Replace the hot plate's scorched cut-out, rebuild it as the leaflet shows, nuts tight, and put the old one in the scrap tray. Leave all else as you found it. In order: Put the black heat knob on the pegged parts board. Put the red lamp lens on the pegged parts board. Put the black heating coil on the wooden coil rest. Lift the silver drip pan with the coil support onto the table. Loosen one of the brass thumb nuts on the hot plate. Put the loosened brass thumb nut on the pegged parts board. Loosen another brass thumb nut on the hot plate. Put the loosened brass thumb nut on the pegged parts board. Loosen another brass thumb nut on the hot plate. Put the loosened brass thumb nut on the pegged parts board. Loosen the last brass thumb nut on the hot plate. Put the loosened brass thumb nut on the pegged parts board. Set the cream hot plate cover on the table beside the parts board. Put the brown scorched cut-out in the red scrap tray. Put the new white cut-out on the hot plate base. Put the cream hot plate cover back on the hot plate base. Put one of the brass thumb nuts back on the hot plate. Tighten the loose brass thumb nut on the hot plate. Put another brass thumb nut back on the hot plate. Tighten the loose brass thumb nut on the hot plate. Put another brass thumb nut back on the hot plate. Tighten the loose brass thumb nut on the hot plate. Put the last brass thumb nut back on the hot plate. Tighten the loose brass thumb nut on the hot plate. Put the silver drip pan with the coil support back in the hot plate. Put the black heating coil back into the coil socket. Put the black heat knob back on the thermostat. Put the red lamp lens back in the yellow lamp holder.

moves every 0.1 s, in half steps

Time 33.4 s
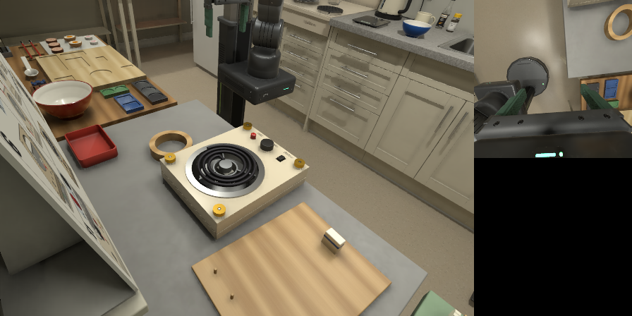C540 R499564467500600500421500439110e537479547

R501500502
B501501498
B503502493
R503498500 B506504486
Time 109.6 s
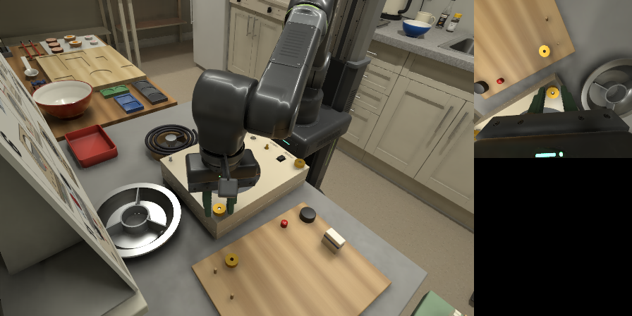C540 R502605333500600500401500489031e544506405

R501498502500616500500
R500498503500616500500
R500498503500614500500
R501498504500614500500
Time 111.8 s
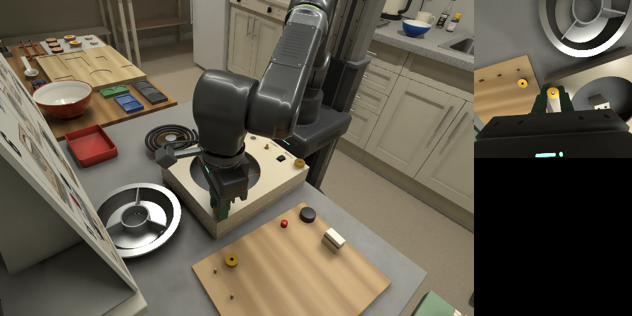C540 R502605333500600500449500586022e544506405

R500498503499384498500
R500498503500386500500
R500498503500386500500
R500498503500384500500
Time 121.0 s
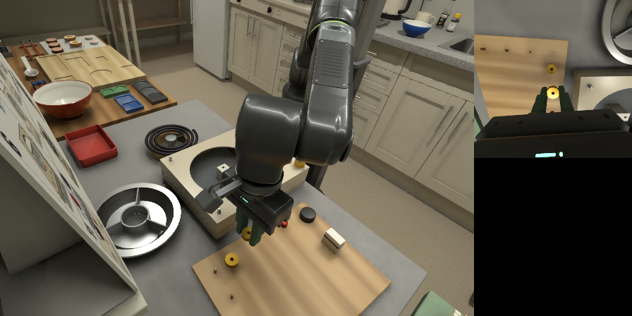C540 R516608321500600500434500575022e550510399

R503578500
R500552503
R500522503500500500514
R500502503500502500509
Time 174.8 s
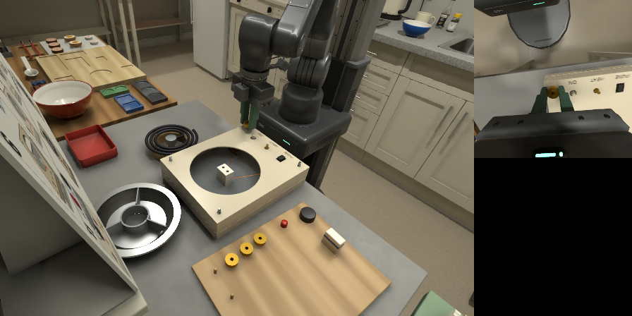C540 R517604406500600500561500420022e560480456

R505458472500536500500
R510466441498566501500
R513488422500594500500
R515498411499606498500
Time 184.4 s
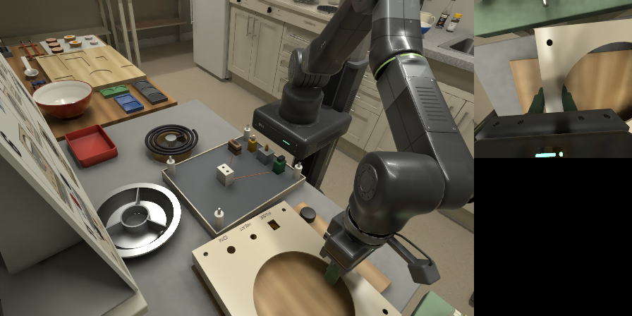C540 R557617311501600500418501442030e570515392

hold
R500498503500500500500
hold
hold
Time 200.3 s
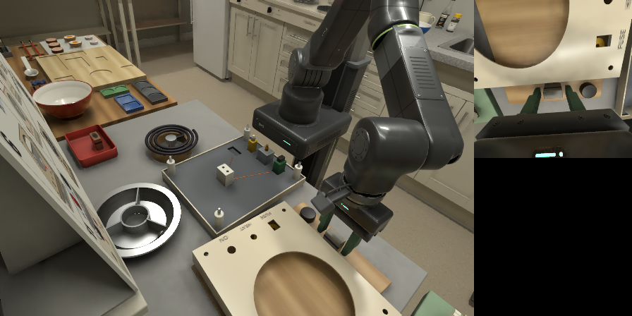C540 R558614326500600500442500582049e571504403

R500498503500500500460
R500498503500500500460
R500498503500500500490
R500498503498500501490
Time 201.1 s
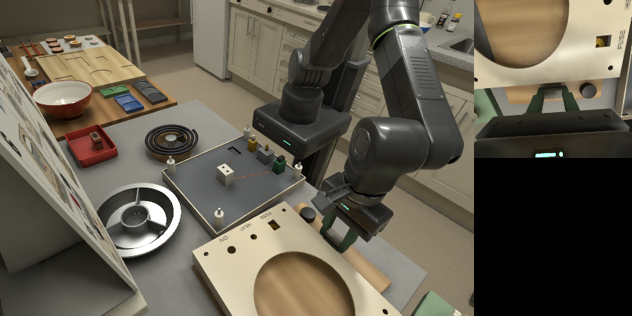C540 R558614326500600500442500582035e571504403

hold
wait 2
R500460503
R499424506
R492410516
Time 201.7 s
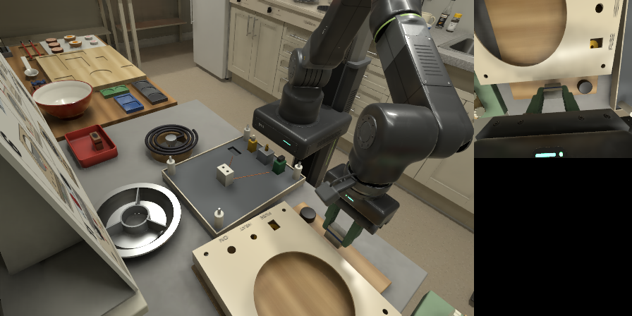C540 R558608326500600500442500582035e571501406

R482422527
R464446550502498499500
R447472574
R438490586500496500500
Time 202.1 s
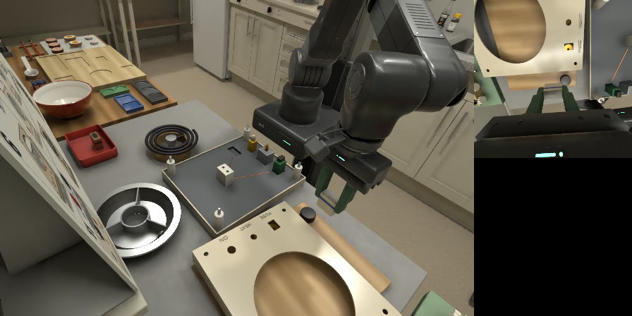C540 R550594336500600500442500581035e567494417

R436496587
R438498588500498500500
R438498588500498500500
R438498588501496502500
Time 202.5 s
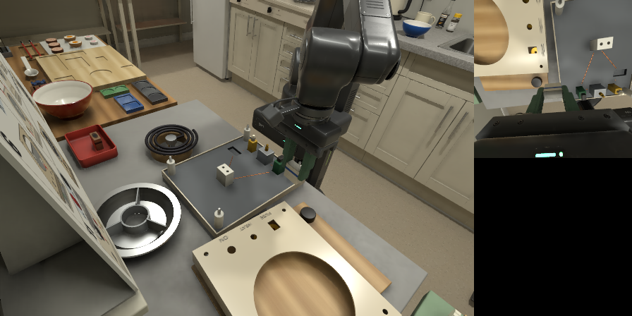C540 R537594355501600499440501580035e562487430

R438498588
R436498587500498500500
R436498587500498500500
R436500587501496502500
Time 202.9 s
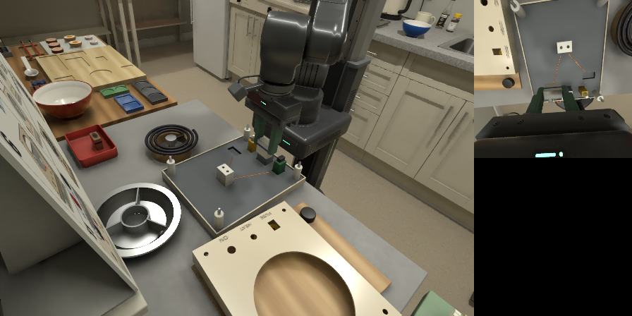C540 R523594373501600499438501578035e559484442

R439502587
R443514582501498502500
R448530571500498500500
R466554546
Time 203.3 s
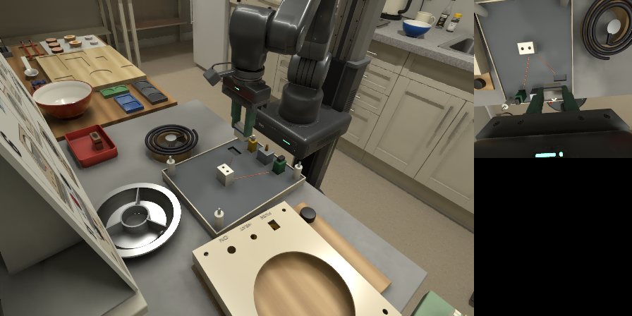C540 R511597391500600499436501577035e556482448

R485570520
R496550505
hold
hold
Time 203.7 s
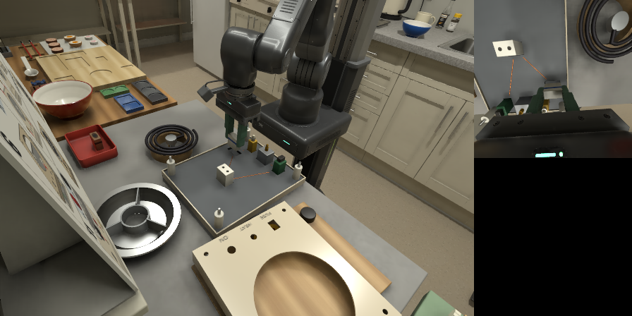C540 R509607393500600500436500577035e552484443

hold
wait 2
R502500499
hold
hold
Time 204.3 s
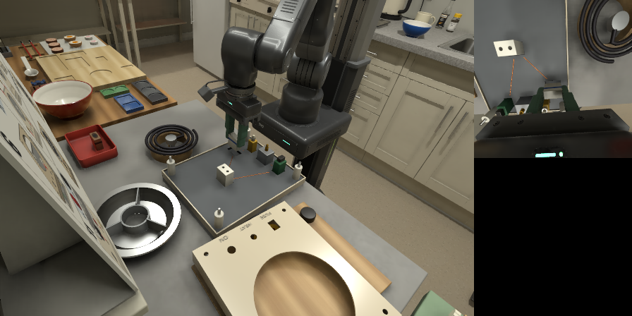C540 R509607393500600500436500577035e553484443

hold
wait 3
R501510502
R502522503
R502522503
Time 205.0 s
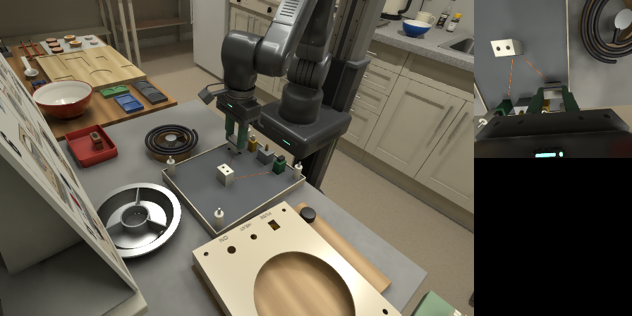C540 R509610393500600500436500577035e552485441

R501516502
hold
hold
hold
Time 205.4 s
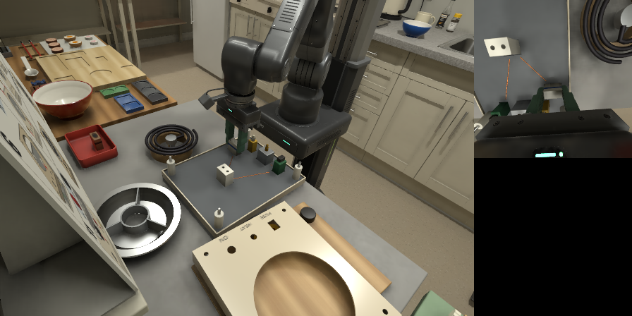C540 R509612393500600500436500577035e551485440

R500504500
R500508500
R501506502
hold
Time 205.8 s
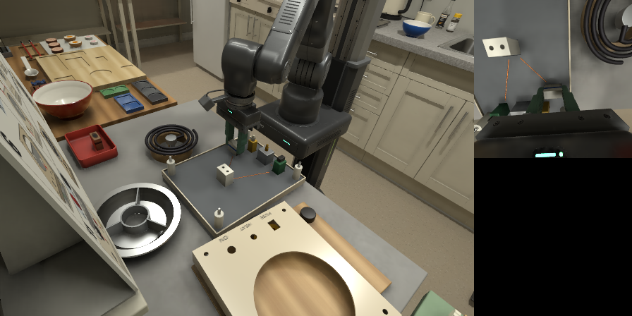C540 R509613393500600500436500577035e551485439

R501504502500500500500
hold
R500504503500500500514
R500504503500500500511
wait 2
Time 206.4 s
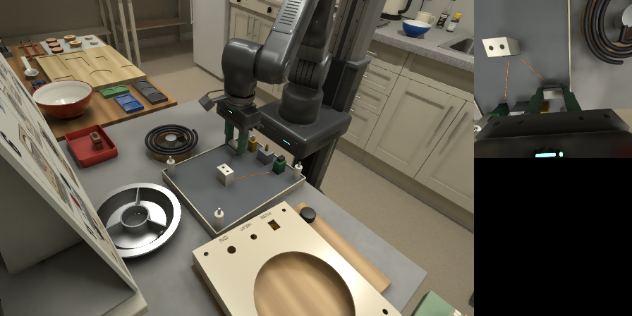C540 R509613393500600500436500577039e551486439

hold
R501498502
hold
hold
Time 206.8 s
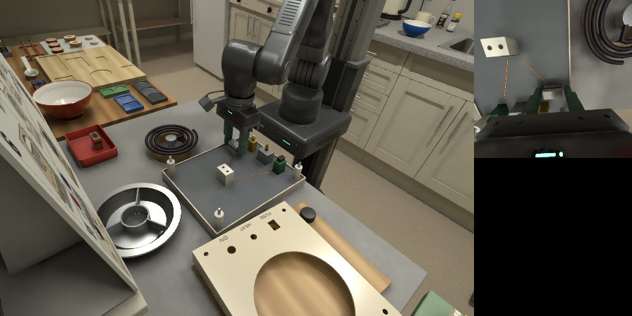C540 R509613393500600500436500577046e551486439

hold
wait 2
R501464502
R503430498500498500500
R514424478500488500500
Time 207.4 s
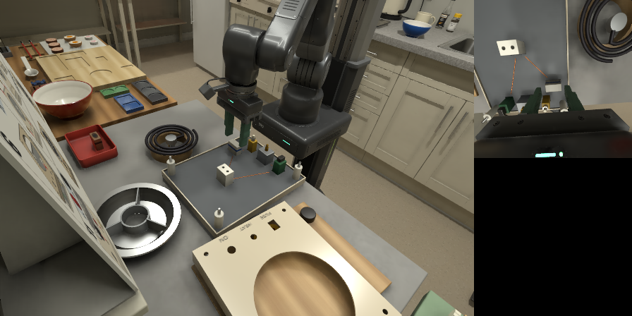C540 R509606393500600500436500577046e553484444

R528442456500476500496
R540468432500464500500
R548490419500458500500
R552500414502454499500
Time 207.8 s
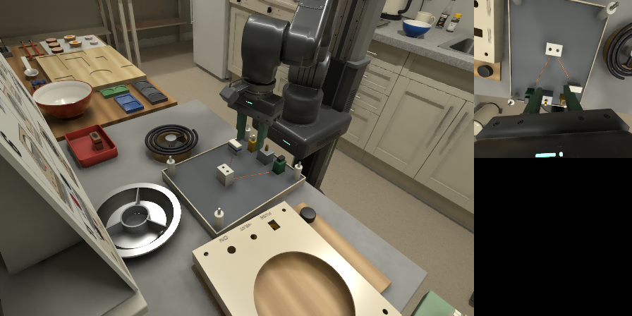C540 R518598377499600500417499556042e557484442

R552500414499454498500
R552500414499454498500
R552498414499454498500
R552498414500454500500
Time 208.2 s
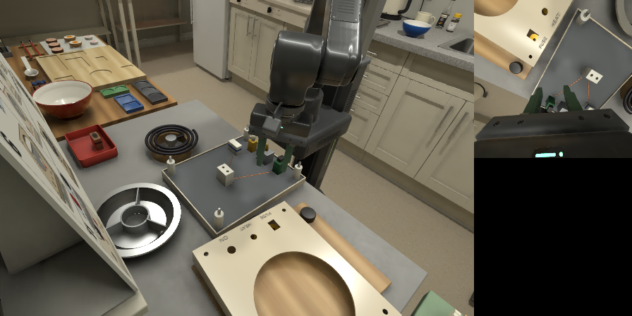C540 R530598358500600501403500524042e559488430

R550500415498454501500
R550500415497454500500
R550498415499454498500
R550498415499454498500
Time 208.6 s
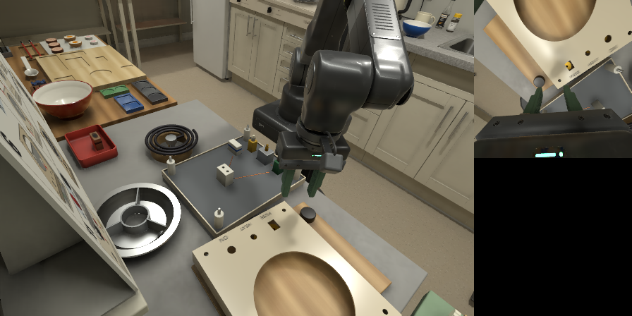C540 R541598339500600501401500489042e563493418

R550500415499454498500
R550498415500454500500
R550500415498456501500
R548508422497458500500
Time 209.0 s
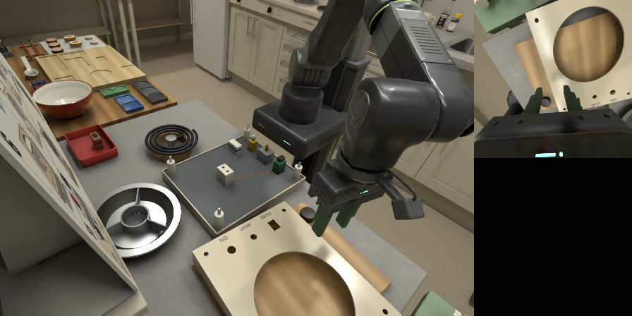C540 R550598322500600501408500460042e567502405

R542520431499462498500
R528536453499474498500
R515548477498486501500
R505532494
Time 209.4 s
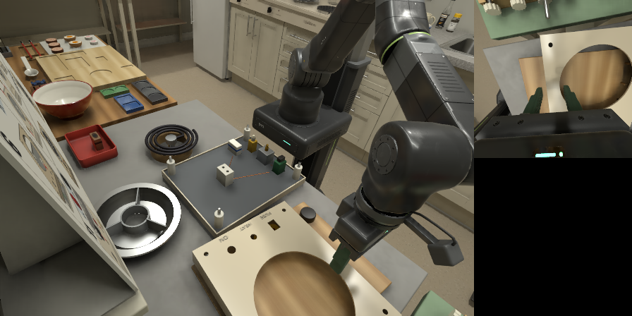C540 R557607311499600501419500442042e570511396

R501510502
hold
hold
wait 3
R498498504
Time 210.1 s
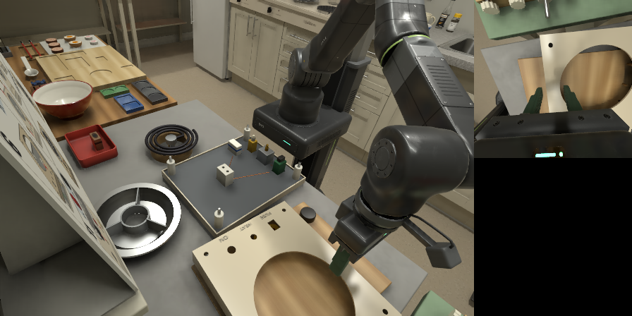C540 R557607311499600500419500442042e570511395

hold
hold
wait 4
R501514502
R501534502
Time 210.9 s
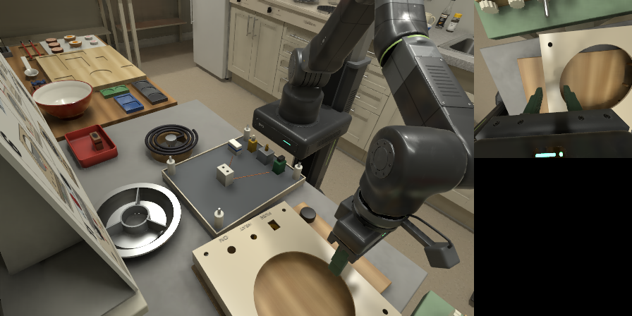C540 R557608311499600500419499442042e570512395

R500544503
R500540503
R500524503499500498500
R502510503
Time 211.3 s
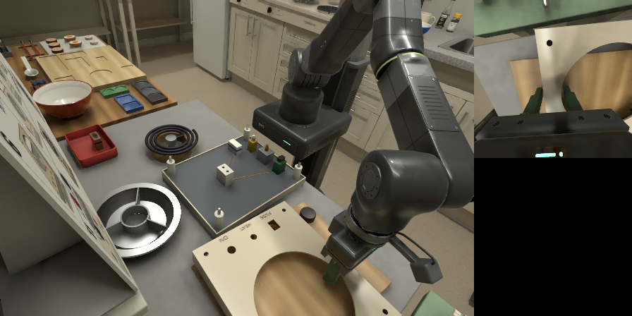C540 R557617311500600500419500442042e570515392

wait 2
R500498503500500500460
R500498503500500500460
R500498503500500500460
hold
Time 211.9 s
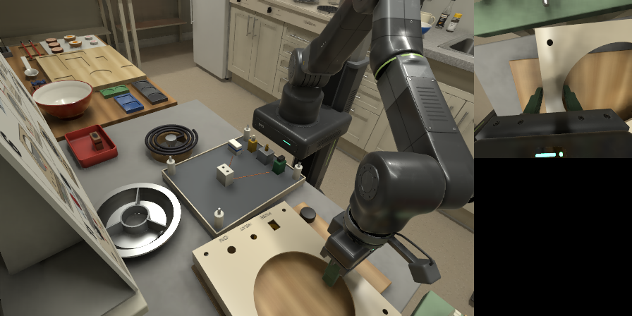C540 R557617311500600500419500442038e570515392

R500498503500500500462
hold
hold
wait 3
R500462503
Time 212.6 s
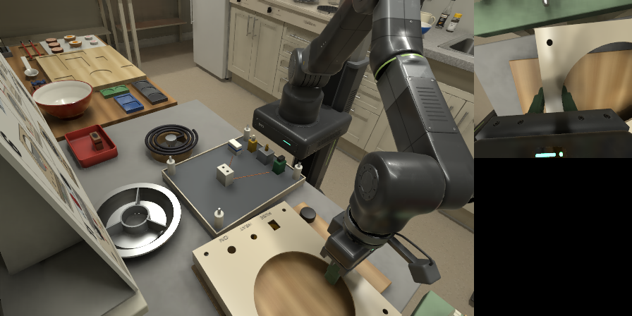C540 R557617311500600500419500442030e570515392

R500424503
R498402501
R496406505498504504500
R479424519500522503500
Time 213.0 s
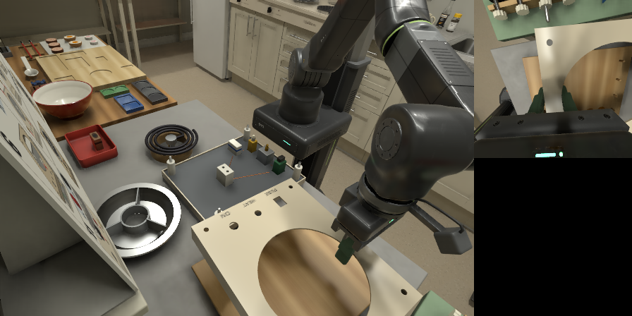C540 R556598312501600500417501445030e570509398

R461448538500544503500
R449472549500554503500
R447486553500556503500
R445494551500558503500
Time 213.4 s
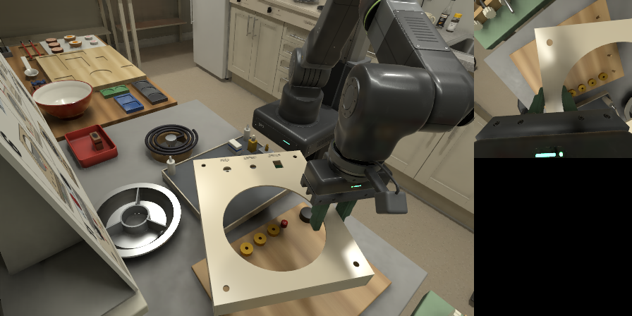C540 R545594322502600500401502484030e565502406

R447496553501558504500
R447496553502558503500
R447496553502558503500
R445496554502558503500
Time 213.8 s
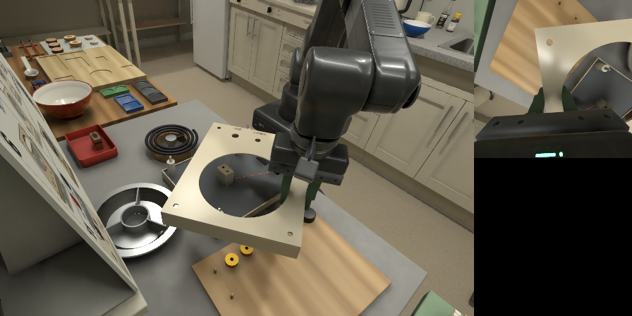C540 R535594331501600500403502524030e561497412

R445496554502558503500
R447496553501558502500
R448498551501556502500
R455512547502548503500
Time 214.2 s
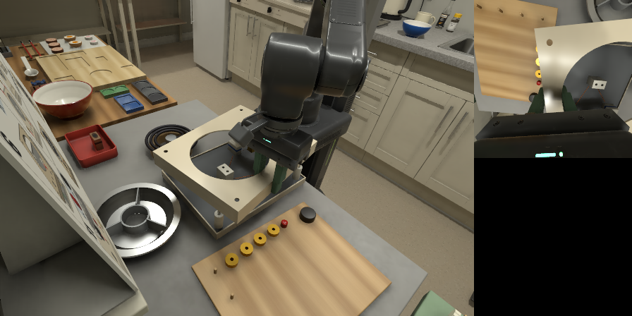C540 R524594342501600498423502564030e556494419

R465524537504536502500
R481518521504520502500
hold
hold
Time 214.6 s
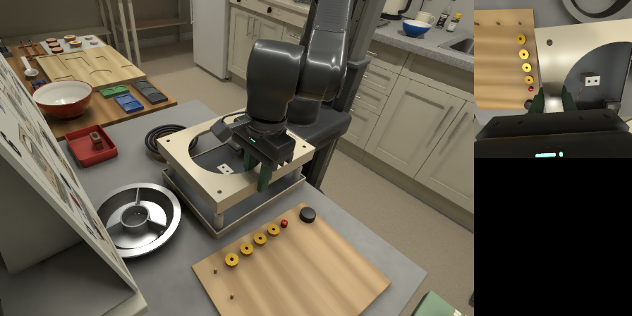C540 R519598347500600499436501577030e554493420

hold
hold
R500496503506500501500
hold
hold
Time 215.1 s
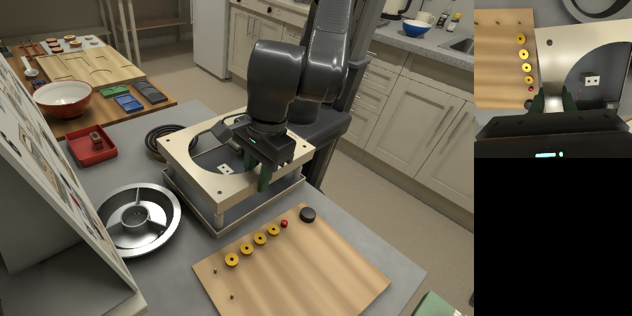C540 R519598346500600500436500577030e554494419

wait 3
R501496504
R502498506
hold
hold
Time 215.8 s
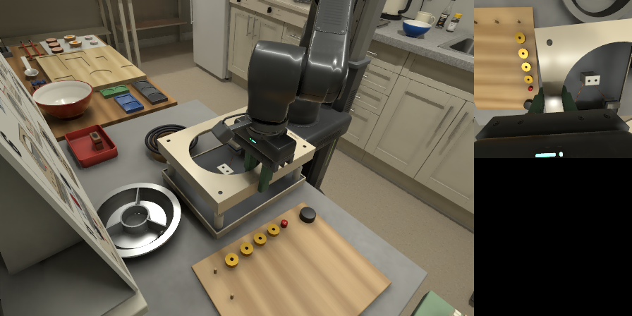C540 R519598347500600500436500577030e554494419

hold
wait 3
R498516504
R498536504503502500500
R500544503
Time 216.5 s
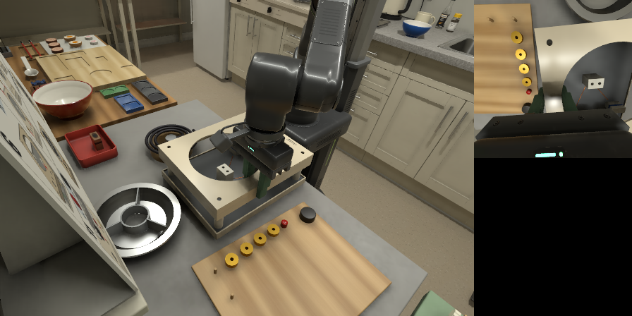C540 R519603347501600500436500577030e554495417

R501540504
R501530504502498503500
R501516504
R501506504
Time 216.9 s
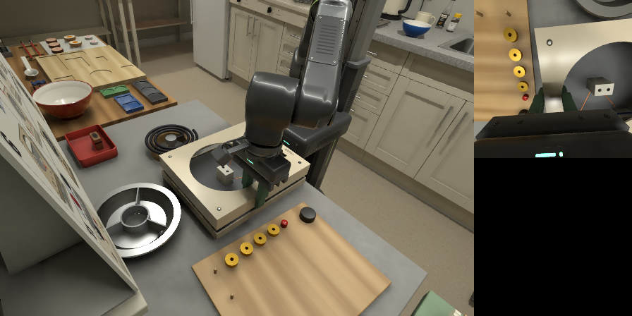C540 R519610347500600500436500577030e553497414

hold
hold
hold
R501502504
R501510504
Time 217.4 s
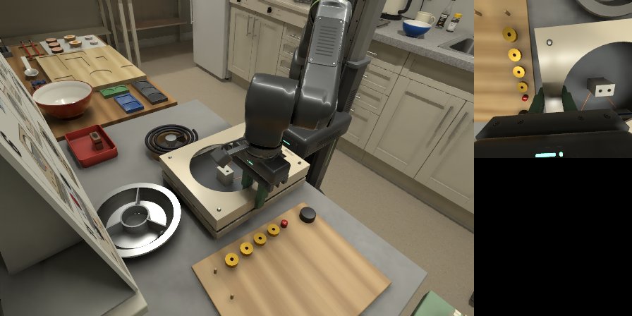C540 R519611347500600500436500577030e553497414

R500510503
R500502503503500500500
R500498503
hold
hold
